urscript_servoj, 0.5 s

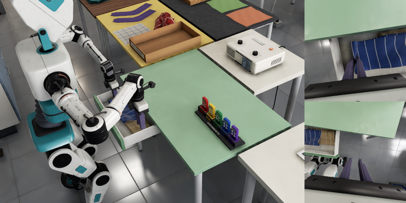R joints 103 84 -100 125 -87 91 -139, 341 -366 921, 0 0 -100, 0 -100 0, 26. L joints 69 39 -107 106 59 -66 78, 385 161 679, 7 0 -100, 0 -100 0, 10. Torso joints 339. Base. Camera -22 -1417 1999, 29 70 -65, 89 -45 -9
servoj([1.7893, 1.4712, -1.7388, 2.1820, -1.5218, 1.5954, -2.4312]) # right
rq_move(204) # right
servoj([1.1970, 0.6751, -1.8746, 1.8543, 1.0340, -1.1486, 1.3549]) # left
rq_move(235) # left
set_torso([0.339])
set_base([0.000, 0.000, 0.0000])

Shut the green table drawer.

servoj([1.1703, 0.7105, -1.8863, 1.8302, 1.0122, -1.1046, 1.3170]) # left
rq_move(203) # left
